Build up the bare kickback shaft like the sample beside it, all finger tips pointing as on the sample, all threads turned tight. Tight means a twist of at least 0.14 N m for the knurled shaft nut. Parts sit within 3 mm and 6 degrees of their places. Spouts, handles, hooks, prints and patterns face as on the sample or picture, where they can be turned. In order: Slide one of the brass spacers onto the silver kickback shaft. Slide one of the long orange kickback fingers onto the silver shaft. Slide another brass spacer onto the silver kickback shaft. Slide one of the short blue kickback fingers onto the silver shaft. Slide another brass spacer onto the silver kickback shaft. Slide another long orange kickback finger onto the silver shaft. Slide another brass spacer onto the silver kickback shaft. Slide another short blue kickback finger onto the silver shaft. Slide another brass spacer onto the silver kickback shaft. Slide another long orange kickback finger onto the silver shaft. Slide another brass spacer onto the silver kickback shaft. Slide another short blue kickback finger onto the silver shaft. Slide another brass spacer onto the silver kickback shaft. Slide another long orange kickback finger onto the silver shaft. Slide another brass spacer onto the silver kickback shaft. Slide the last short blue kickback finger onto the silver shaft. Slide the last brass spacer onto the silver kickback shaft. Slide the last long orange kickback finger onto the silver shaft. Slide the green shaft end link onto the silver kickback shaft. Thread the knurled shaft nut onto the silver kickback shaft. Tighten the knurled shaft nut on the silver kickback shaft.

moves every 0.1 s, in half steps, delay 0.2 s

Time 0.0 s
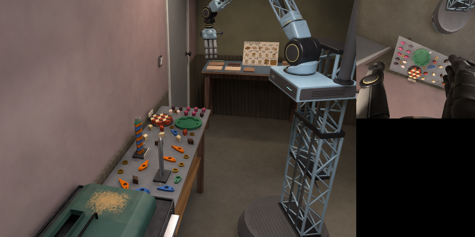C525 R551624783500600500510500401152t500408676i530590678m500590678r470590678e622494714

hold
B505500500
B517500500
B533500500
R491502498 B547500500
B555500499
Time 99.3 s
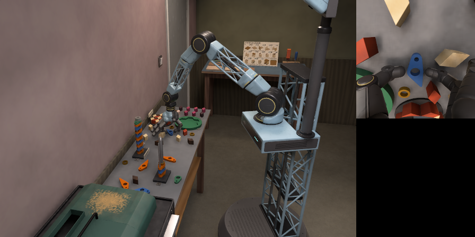C525 R480751726497600499403497476043t500465658i530625657m500531660r470625657e534585689

Rt500506500m500495500
Rm500500499
Rt500502499i500499501m500495498r500499501
Rt500508496i500494505m500484492r500495505
R498500501t500514494i500493506m500474487r500493506
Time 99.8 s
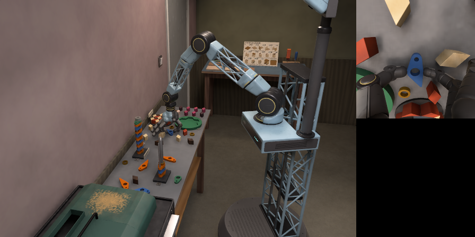C525 R481751726497600499403497476035t500469658i530625657m500528660r470625657e534585689

R499486498500502500500t500516493i500492506m500474486r500492507
R501466496500506500500t500517493i500492506m500473486r500491507
R501440487498516501500i500492506r500493505
R502420475498524501500i500492505r500494504
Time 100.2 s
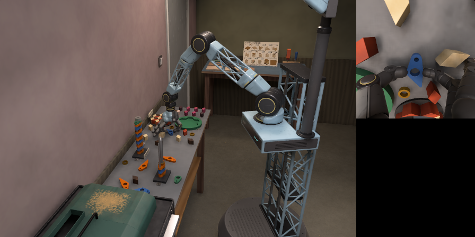C525 R480749726497600499403497476032t500470657i530617664m500525659r470616665e535583687

R501416450498524501500i500492505r500496503
R500422428498520501500i500492505r500495503
R499434411498514499500i500492505r500496502
R499442403499510498500i500492505r500498501
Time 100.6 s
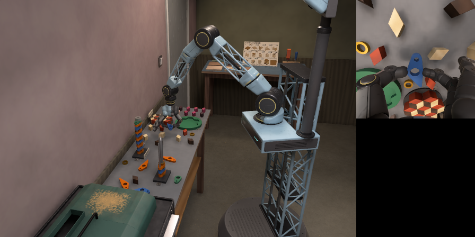C525 R481736721496600499401496490031t500470657i530608669m500525659r470609669e539574680

R498448399499506498500i500494503r500497502
R498448397499504498500i500497501r500495502
R498448399499504498500r500497502
R498448399499504498500i500498501r500498501
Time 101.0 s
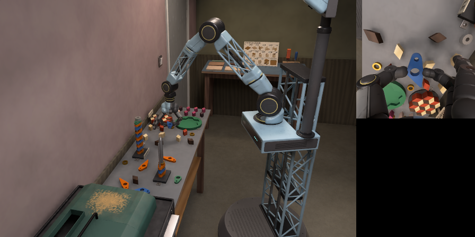C525 R481724702496600499400496498031t500470657i530599675m500525659r470605672e544564665

R498446399499506498500i500497501r500497501
R497446402498506499500r500499500
R495446402498506499500r500498501
R495448400500506500500r500497501
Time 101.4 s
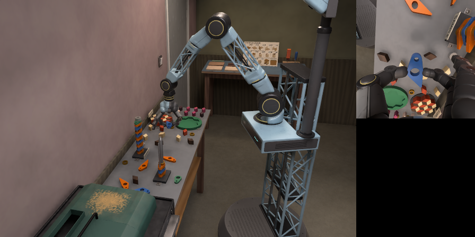C525 R481713681497600499400497502031t500470657i530596676m500525659r470600674e551556651

R494450398500506500500
R494452396499506498500
R492452399499506498500t500517492r500498501
R490452399499506498500
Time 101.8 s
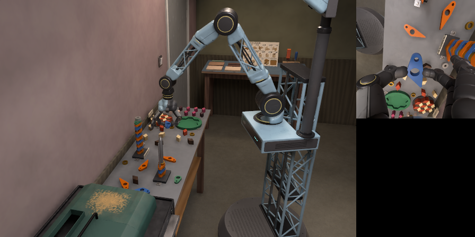C525 R480702660497600499400497506031t500470657i530594676m500525659r470597676e559550639

R490450399498506499500
R488450400498506499500
R486450400
R486450400499504498500
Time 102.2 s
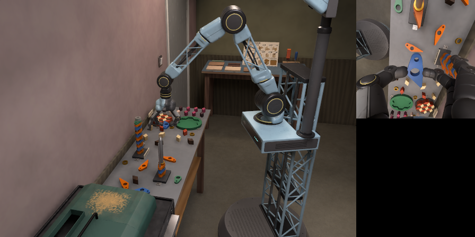C525 R478693639498600499401498511031t500470657i530594676m500525659r470595676e565546631

R487458402500506500500
R486466408500506500500e507502463
R489482424500506500500e500504467
R492492446e496506476
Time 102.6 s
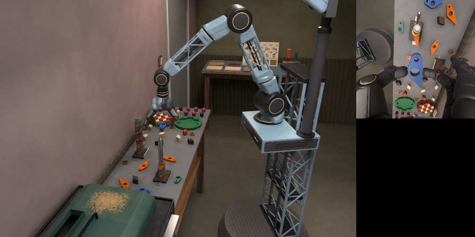C525 R475683619499600499401499515031t500470657i530594676m500525659r470595676e569545624

R495498472
hold
hold
hold
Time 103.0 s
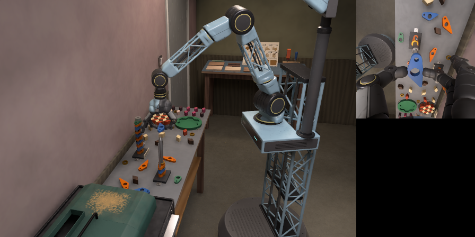C525 R473681607499600500402499517031t500470657i530594676m500525659r470595676e569546618

hold
R498502478499502502500
R495508456499504504500
R496516452501504504500
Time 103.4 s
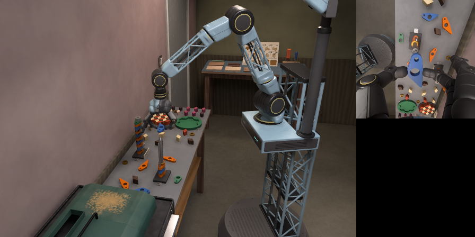C525 R473681607499600499402499517031t500470657i530594676m500525659r470595676e569546618

R497522464501502504500
R497524482
R498524494
R500524500
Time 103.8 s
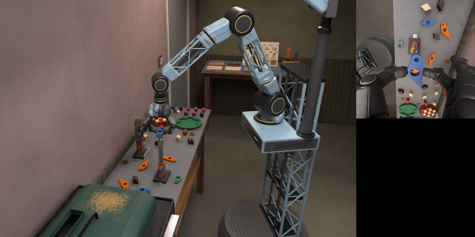C525 R472684599496600500402496520031t500470657i530594676m500525659r470595676e568547615

R501524502
R501522502
R500520500502500499500
R499520498506500500500
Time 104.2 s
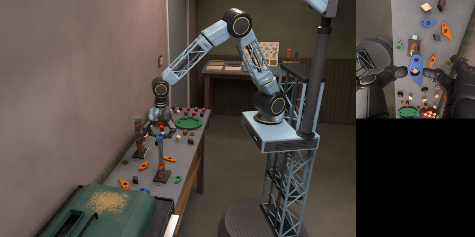C525 R472689598496600499402496519031t500470657i530594676m500525659r470595676e565549614

R499520498512500499500
R501522498522500496500
R501524498530500494500
R501526498535500493500
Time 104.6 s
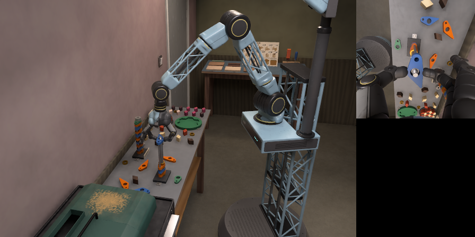C525 R472694598496600504402495519031t500470657i530594676m500525659r470595676e563551611

R501526498539500492500
R501528498541500491500
R501528496543500491500
R501528496543500491500
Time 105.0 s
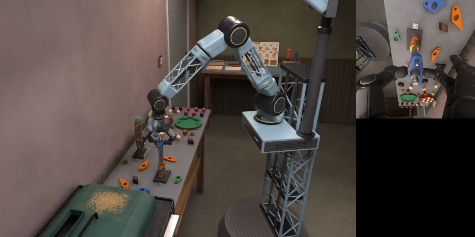C525 R472698599501597526402496519031t500471657i530594676m500525659r470595676e559557597

R501530496544498493500
R501532496544498493500
R501532496541500491500
R501530496537500492500
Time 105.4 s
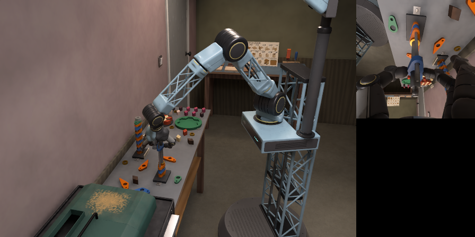C525 R472703599506586551402496517031t500471657i530594676m500525659r470595676e554569581

R501530496530500494500
R501540498520498497500
R501556498512498497500
R501566498508500498500
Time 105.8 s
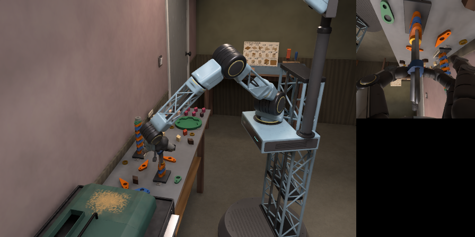C525 R472708600510571570401497517031t500471657i530594676m500525659r470595676e551583567

R501570498
R501560498
R501544498
R501524498
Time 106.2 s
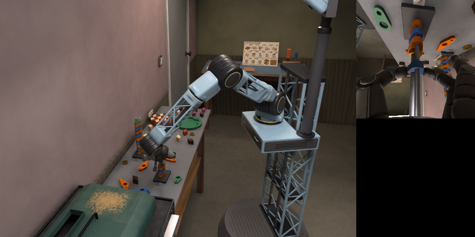C525 R472720600511567573401497517031t500471657i530594676m500525660r470595676e546593562

hold
hold
R501506498t500512495m500479491
Rt500504499m500492498
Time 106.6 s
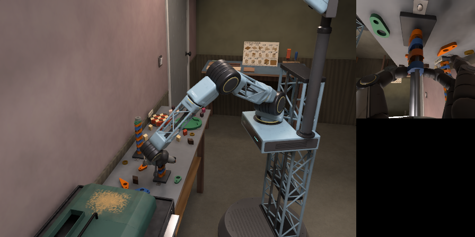C525 R472725600510567574401497516031t500471657i530594676m500525660r470595676e545596561

Rt500499500m500499500
Rm500500499
Rt500499499
Rm500500499
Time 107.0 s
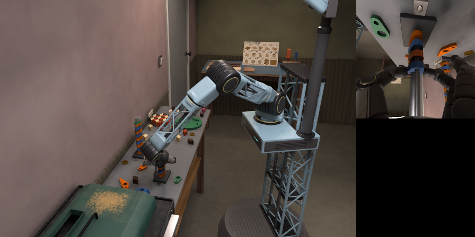C525 R472726600510567573401497516034t500470657i530594676m500527661r470595676e545596561

Rt500497499m500501499
Rt500497500m500502499
hold
Rt500499500m500501500
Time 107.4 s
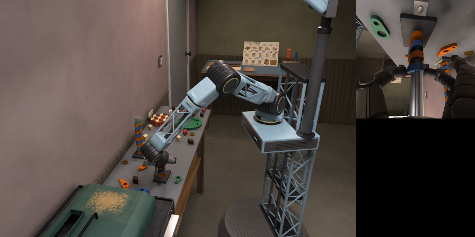C525 R472726600510567574401497516037t500468657i530594676m500528660r470595676e544597560

Rt500501500i500510495m500501500r500510495
Rt500501501i500519489r500517491
R499498496i500520488r500517490
R494498479498508501500i500518488r500516489
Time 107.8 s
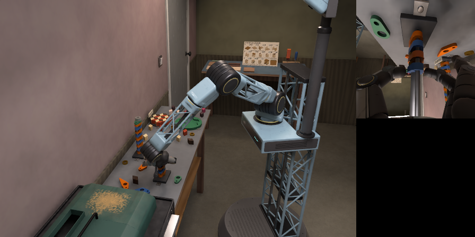C525 R472726600510567574401497516040t500466656i530600674m500530660r470600674e545597560

R489496457496518501500i500513491r500513490
R476492440494534500500i500508494r500510492
R465488437490548501500i500504497r500506495
R454488460486558504500
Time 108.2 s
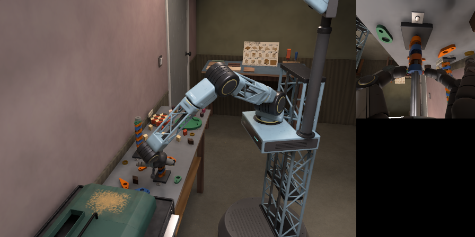C525 R471726594516568572403497525040t500467657i530622659m500530660r470620661e543599560

R450486492485566506500r500502498
R452484531484572510500i500501499
R454484562483574513500
R467486587483570515500i500502498
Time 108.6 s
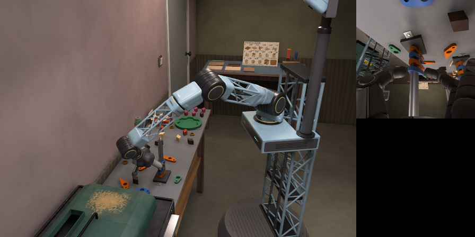C525 R462723586540574553422498562040t500467657i530623658m500530660r470624657e531607568

R479486603486566518500
R502488609489560520500
R523488610491554521500
R542494605494546524500
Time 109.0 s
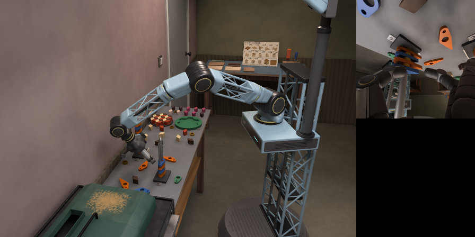C525 R457721603550583523460499592040t500467657i530623659m500530660r470625657e521604586

R557496599496540524500
R568500594498534523500
R572504593500530523500e544428534
R573508590501528520500
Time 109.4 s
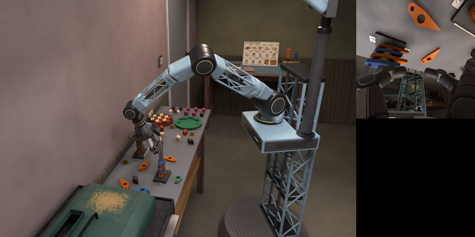C525 R466720624540591504491499600040t500467657i530623659m500530660r470625657e526587600

R573512588505526517500
R568516592504526515500
R566520592504528514500
R562524593505530511500
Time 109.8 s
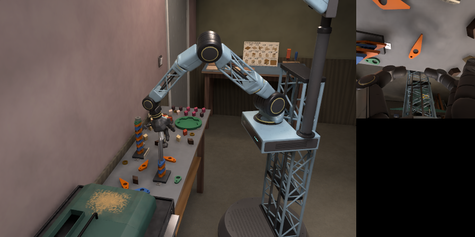C525 R481722642527596498512499599040t500467657i530623659m500530660r470625657e534574607

R558526596505530511500
R553526598504528509500
R553528598506528509500
R551530598506530507500
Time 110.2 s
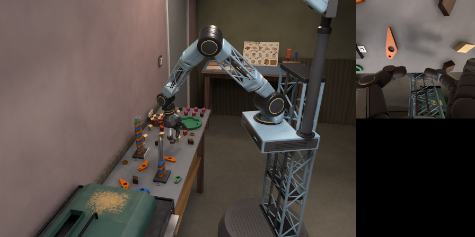C525 R493727662518598495533498595040t500467657i530623659m500530660r470625657e536569618

R550530596506530507500
R549528601506530509500
R547528599506532509500
R547528599508532506500
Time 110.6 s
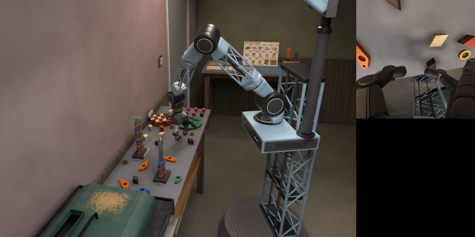C525 R503734682512599496552497586040t500467657i530623659m500530660r470625657e534569630

R547530599508530506500
R546530597508528506500
R545530594508528506500
R536532575507524504500
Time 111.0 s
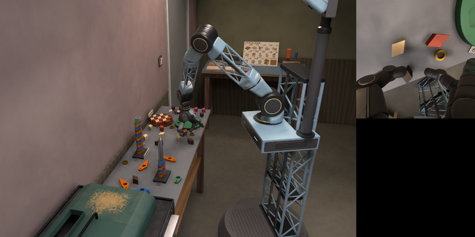C525 R512740702506600498570497572040t500467657i530623659m500530660r470625657e531572646

R526532553505518503500
R516530531502510501500
R508524516502504501500
R501514504
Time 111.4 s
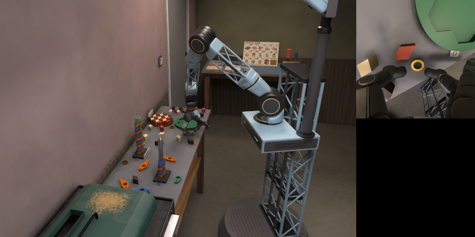C525 R519746716504600501580497560040t500467657i530623659m500530660r470625657e530576660

hold
hold
hold
Rt500502500i500502498m500499500
